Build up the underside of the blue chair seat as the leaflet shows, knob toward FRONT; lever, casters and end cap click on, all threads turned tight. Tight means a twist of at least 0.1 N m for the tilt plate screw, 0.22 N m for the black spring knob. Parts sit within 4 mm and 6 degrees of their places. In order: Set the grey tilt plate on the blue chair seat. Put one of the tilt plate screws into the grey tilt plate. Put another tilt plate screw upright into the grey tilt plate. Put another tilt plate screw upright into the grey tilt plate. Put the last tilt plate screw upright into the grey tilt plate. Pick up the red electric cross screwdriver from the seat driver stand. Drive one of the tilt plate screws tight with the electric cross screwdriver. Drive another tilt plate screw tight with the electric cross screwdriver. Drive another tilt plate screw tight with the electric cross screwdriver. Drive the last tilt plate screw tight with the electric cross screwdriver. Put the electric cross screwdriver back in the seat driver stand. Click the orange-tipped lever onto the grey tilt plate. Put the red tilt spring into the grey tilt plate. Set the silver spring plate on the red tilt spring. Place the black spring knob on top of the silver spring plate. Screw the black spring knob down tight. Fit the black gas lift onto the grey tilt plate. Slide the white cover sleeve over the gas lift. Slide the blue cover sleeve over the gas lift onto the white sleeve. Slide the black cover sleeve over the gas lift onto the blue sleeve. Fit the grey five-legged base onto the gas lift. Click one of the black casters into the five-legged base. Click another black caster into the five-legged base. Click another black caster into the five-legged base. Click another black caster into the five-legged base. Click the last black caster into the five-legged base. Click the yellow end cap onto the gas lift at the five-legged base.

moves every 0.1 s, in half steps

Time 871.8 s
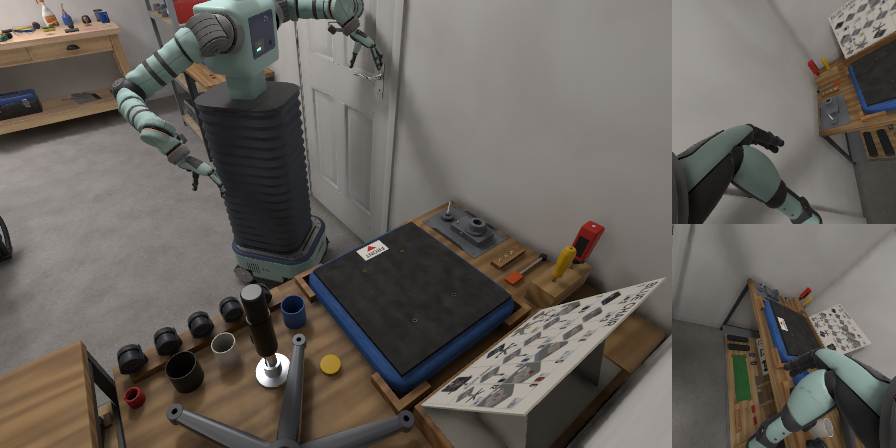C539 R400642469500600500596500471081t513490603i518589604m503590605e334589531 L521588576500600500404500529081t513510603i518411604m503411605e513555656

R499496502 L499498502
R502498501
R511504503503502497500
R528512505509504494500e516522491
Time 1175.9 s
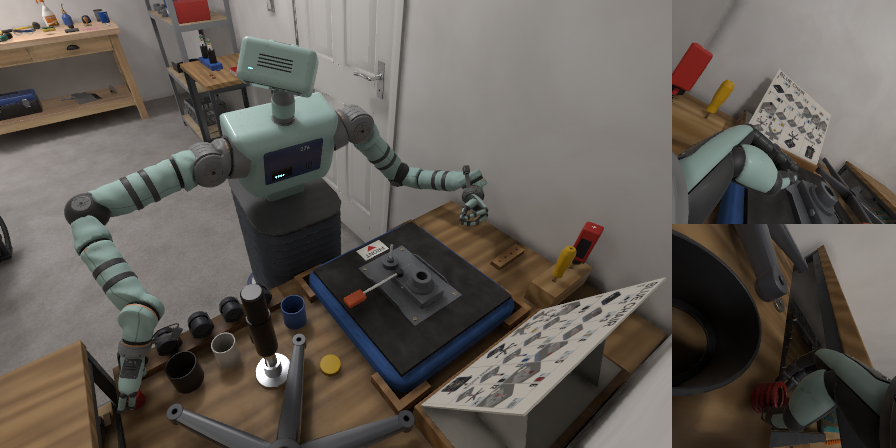C539 R377698345466594498507500400030t513517604i518559605m503560605e347621419 L587660451423509437437499578000t511466604i518460605m503459605e553678543

hold
R501496502
hold
hold
R501492502
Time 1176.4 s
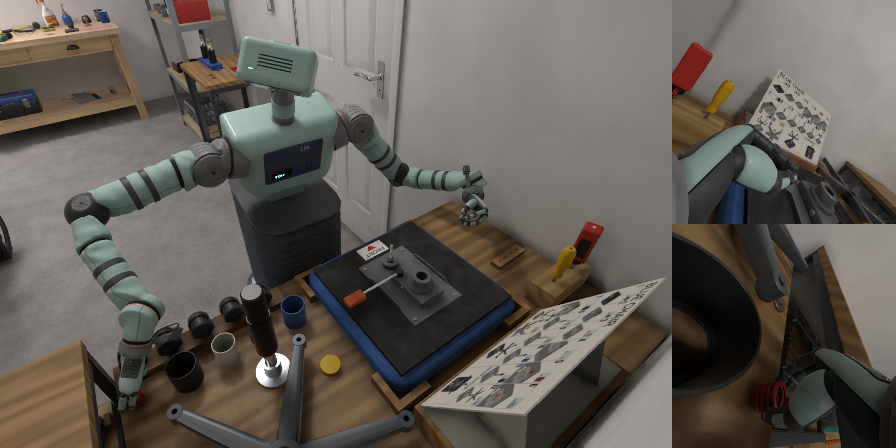C539 R377698345466594498507500400030t513517604i518559605m503559605e347621419 L587660451423509437437499578000t511466603i518460605m503459605e553678543

R501484504
R503472505
R508460508 Li500501500
R513448511
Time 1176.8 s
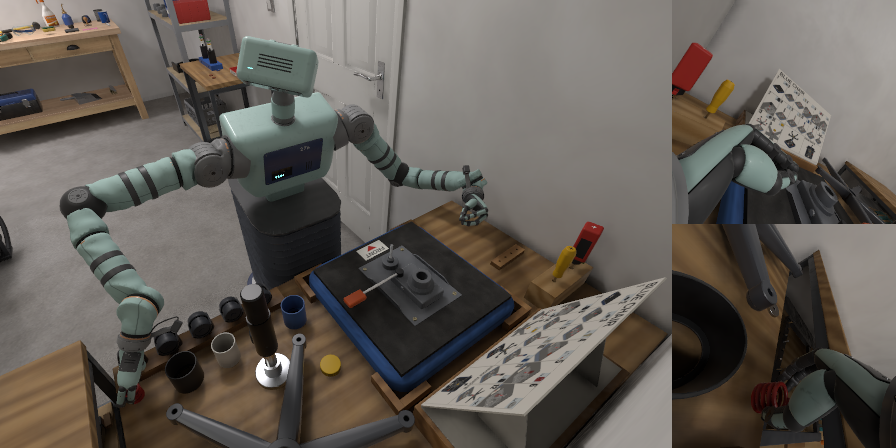C539 R379692346466594498507500400030t513517604i518559605m503559605e347616419 L587660451423509437437500578000t511466603i518459605m503459605e553678543

R518438514
R530432519499498498500
R542432524499494498500
R553428527500490500500 Lt501497499
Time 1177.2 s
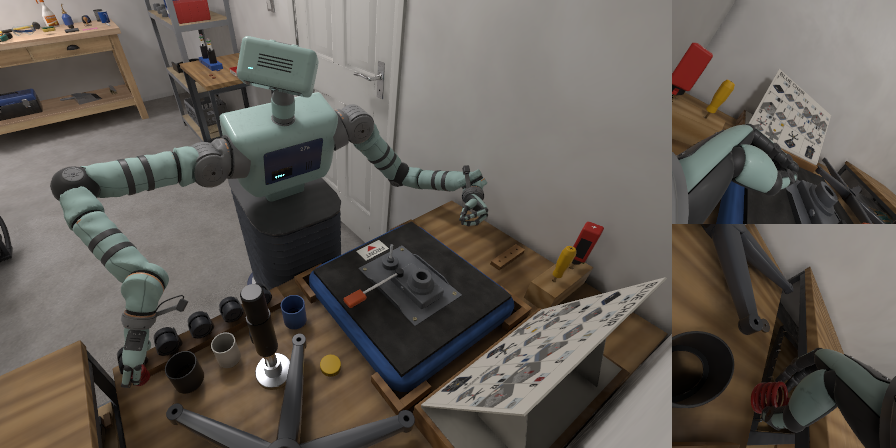C539 R386678350466594496510499401030t513517604i518559605m503559605e349603419 L587660451423509437437500578000t511466603i519459605m503459605e553678543

R563426533500488500500
R568424536500488500500
R568426538502488499500 Lt502496500i499502499
R570428537501486498500
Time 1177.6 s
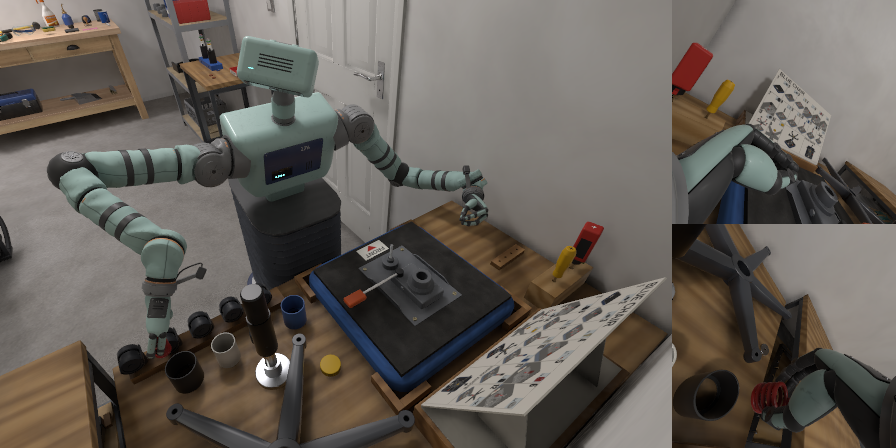C539 R400664356466594493518499402030t513517604i518559605m503559605e351594420 L587660451423509437437500578000t512466604i518459605m503459605e553678543

R571428539499484498500
R571430541499482498500t502511498i499493499 Lm501501499
R574434542499482498500
R576438544500480500500
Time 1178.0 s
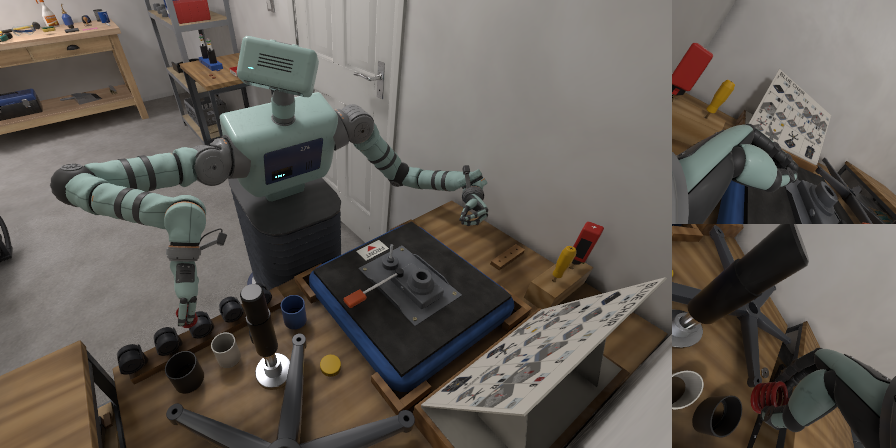C539 R416649365469594489531499405030t514517604i518559605m503559605e351601417 L587660451423509437437500578000t512465604i518458605m504459605e553678543

R578442545500478500500 Lt501498499
R580448549500478500500
R582452552500478500500
R584456552500476500500 Li500502499
